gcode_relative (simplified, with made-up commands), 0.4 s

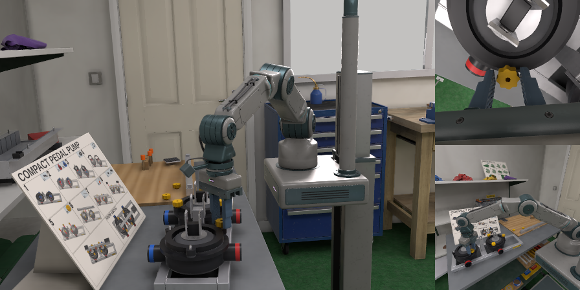R 385 596 976, 0 0 -100, 57 -82 0, 33. Base. Camera 434 1627 1399, -5 -97 -22, -100 6 -4

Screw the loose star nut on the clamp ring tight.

G91 G1 X0.5 Y0.3 Z0.3 A-0.4 B-0.1 C50.1 S32.5
